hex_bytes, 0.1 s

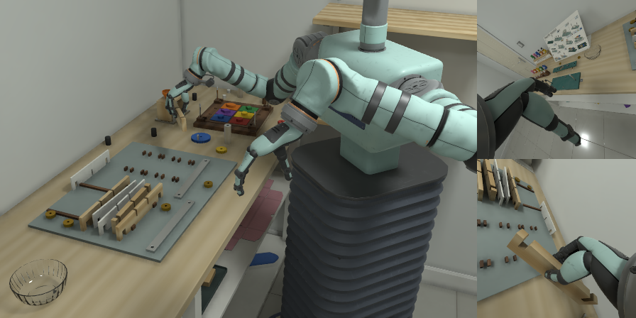R -188 677 1552, 0 100 -1, -97 0 -24, 9, tips 13 27 105, 19 48 106, 3 49 105. L 54 465 775, 0 100 0, 91 0 42, 81, tips 13 10 103, 18 -89 104, 3 -90 105. Base. Camera 828, 1 48 88, 100 -2 0

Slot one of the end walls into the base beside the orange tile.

76178C8008097FE8E5FFF800800800800800800800800800800800800800800800000800800800800800800800800800800800800
